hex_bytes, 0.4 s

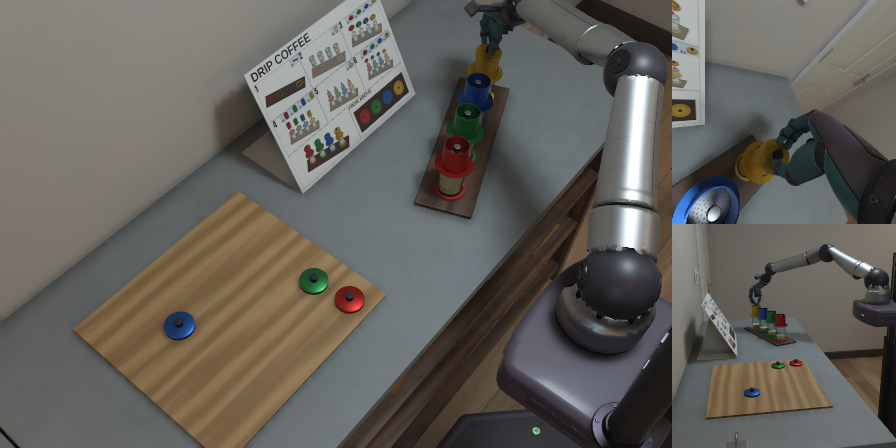R 357 1138 1372, 0 100 0, -10 0 100, 23, tips 15 28 124, 24 66 125, 6 66 125, -10 40 64, -21 39 58. Base. Camera 2180, 0 80 60, 100 0 0

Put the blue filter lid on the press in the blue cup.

95C6F36188098037ACBE87FE7EF800800800800800800800800800800800800800800800800
